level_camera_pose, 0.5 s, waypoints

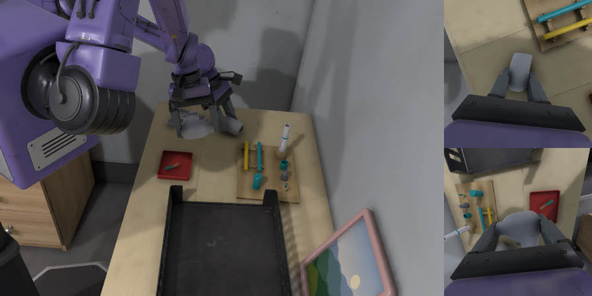R -19 621 775, 22 96 -19, -98 21 -8, 82. L 67 720 936, 43 89 -17, -54 11 -83, 39. Base. Camera 1517, 5 66 75, 100 -7 0
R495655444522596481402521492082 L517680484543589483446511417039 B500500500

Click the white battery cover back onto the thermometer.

R495655444522596482402521492072 L507667485536585461419507442029
